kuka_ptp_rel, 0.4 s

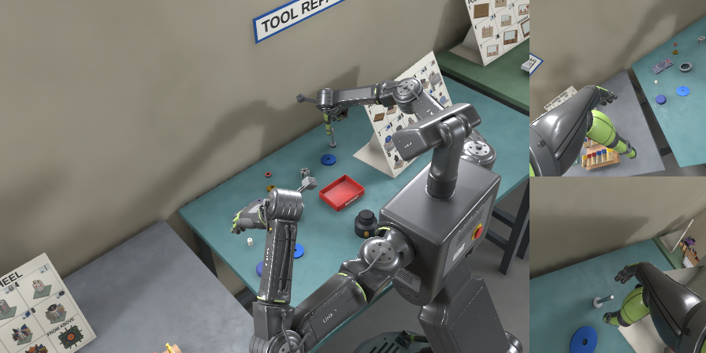R joints 95 28 -119 53 -108 76 -78, 649 -366 963, 0 0 -100, 34 -94 0, 69, tips 15 6 125, 23 88 126, 6 92 125, -10 40 66, -22 39 60. L joints 104 88 -47 131 103 -105 44, 291 342 1248, 0 0 -100, -100 0 0, 96, tips 15 12 123, 21 -106 124, 4 -106 125, -13 -107 122, -28 -104 102. Torso joints 471. Base. Camera -374 881 2266, 55 -47 -69, -72 -69 -10

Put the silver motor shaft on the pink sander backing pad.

R: PTP_REL {A1 -7.61, A2 -2.97, A3 -0.42, A4 -6.47, A5 -1.34, A6 -5.65, A7 1.43}
R: GRIP(43.9)
R: SET_thumb({thumb_x 1.0, thumb_y 15.3, thumb_z -1.6})
R: SET_index({index_x 0.0, index_y -8.5, index_z -0.8})
R: SET_middle({middle_x 0.0, middle_y -8.8, middle_z -1.3})
R: SET_ring({ring_x 0.0, ring_y -0.1, ring_z -1.1})
R: SET_little({little_x 0.4, little_y -0.2, little_z -1.0})
